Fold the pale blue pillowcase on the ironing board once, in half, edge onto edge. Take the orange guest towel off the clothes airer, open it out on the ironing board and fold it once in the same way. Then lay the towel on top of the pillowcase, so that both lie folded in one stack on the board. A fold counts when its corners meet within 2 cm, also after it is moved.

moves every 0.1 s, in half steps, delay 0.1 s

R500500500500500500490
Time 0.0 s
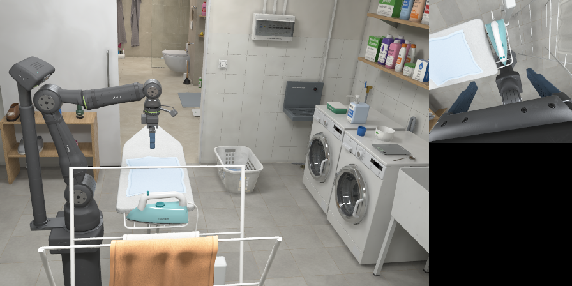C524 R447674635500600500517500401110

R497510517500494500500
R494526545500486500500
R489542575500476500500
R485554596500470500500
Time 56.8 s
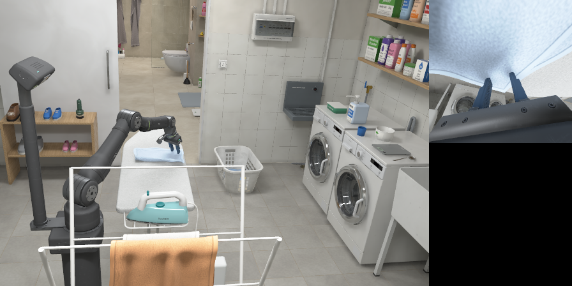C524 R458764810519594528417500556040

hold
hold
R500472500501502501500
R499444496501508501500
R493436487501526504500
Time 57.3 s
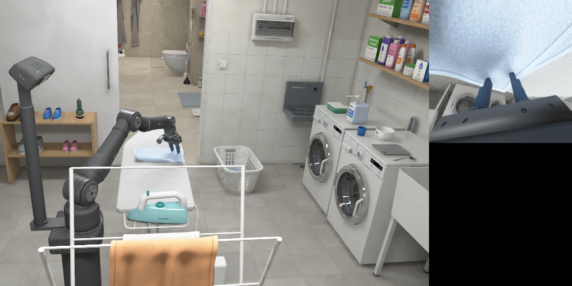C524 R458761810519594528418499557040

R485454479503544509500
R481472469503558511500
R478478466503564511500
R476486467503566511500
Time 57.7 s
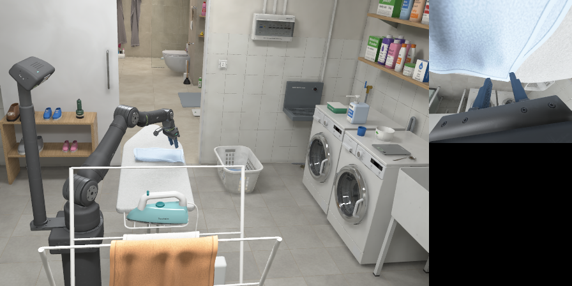C524 R455752805522595523441494580040

R478484469503566511500
R478486466501566513500
R478486466503566511500
R475486466503566511500
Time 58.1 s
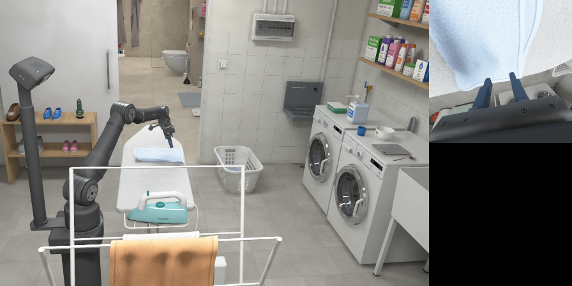C524 R450749799523596515484489598040

R476484467504566513500
R475486466503566514500
R476486467501566513500
R474486467503566511500
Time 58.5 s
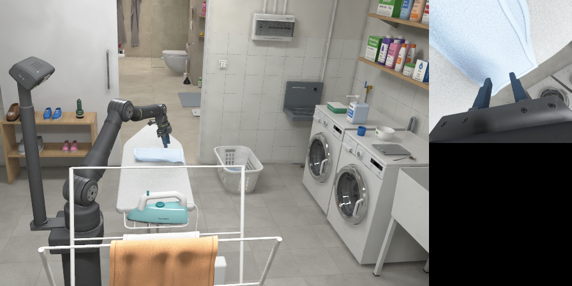C524 R445746792519598507531487594040

R474486467503566511500
R475484469503564511500
R475486469501566513500
R475484469504566513500
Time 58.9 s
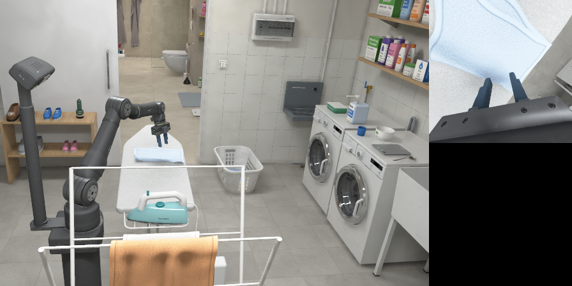C524 R440743785513599501571489570040

R475484469504566513500
R475486469503564511500
R476488473501558513500
R479488479501548510500
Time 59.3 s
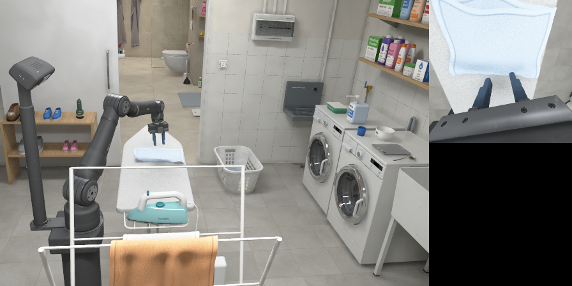C524 R435740779505600500595495530040

R485490481501538507500
R490494490501522504500
hold
hold
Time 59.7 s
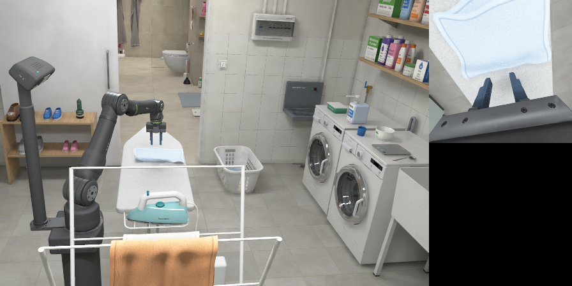C524 R432738776501600500600499508040

hold
R516482479504514499521
R532460455509528497500
R550436431514542497500
R557428421516550499500
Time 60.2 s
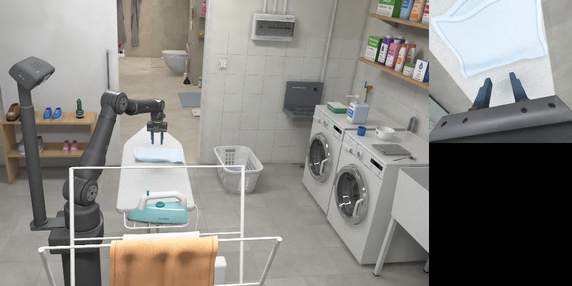C524 R436733770502600504600498495040

R568418409518558499500
R569416405518562499500
R570416403518560496500
R570414403518560496500
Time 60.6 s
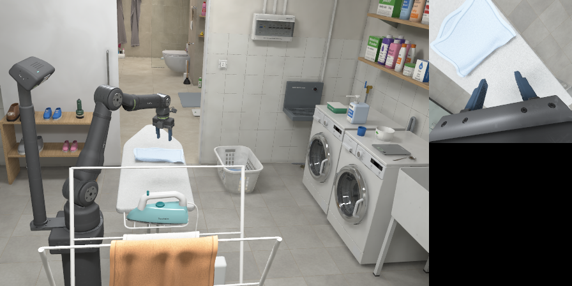C524 R449717752507599515590501456061

R572410402518562496500
R572414405517562497500
R573414403518560496500
R572414402520560497500
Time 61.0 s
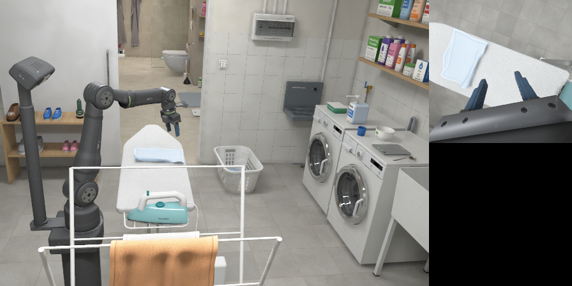C524 R464699731518596523562507422061

R570414400518560496500
R569414396518562496500
R559414386517560497500
R550412373516558496500
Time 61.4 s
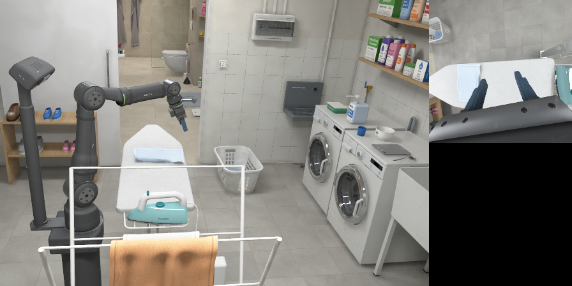C524 R478681710531591526524519405061

R536416365514556495500
R526420360513552493500
R520420355513552496500
R520422355513552496500
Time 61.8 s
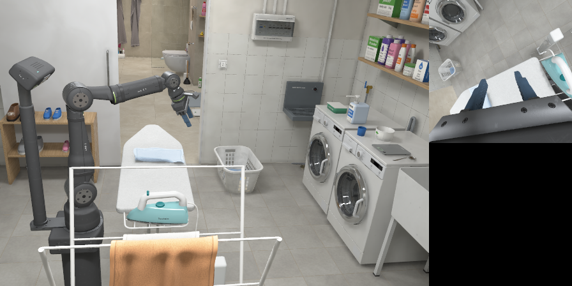C524 R485664682543588522487530405061

R520422352513552496500
R519422356511552494500
R520420355510552496500
R519422353510552496500
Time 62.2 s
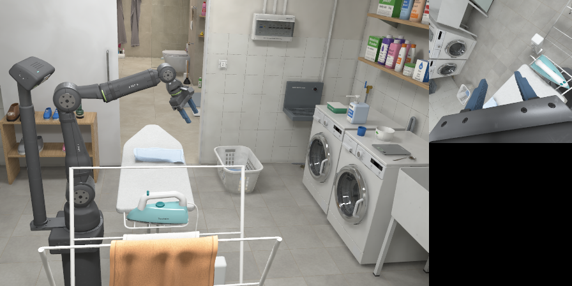C524 R489647652552584512455539420061

R519424350511552494500
R513426347513554493500
R503444343511556489500
R489462340510558485500
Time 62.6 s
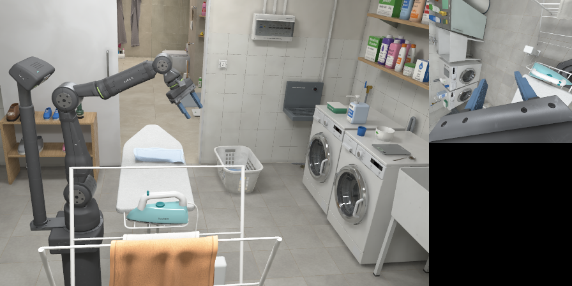C524 R491632622558582500432548445061

R474476333509560480500
R467488331507560479500
R461494334506560477500
R460496333506560477500
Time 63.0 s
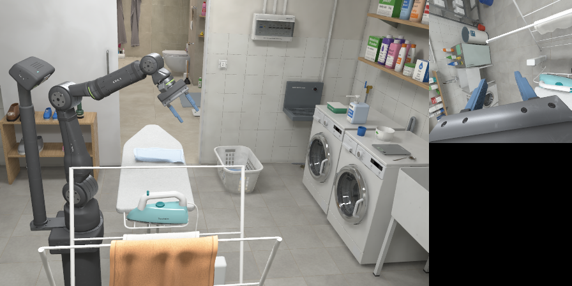C524 R486628588564574480423561480061

R458496331506560477500
R458496334506560477500
R458496331506562477500
R457496333507562479500
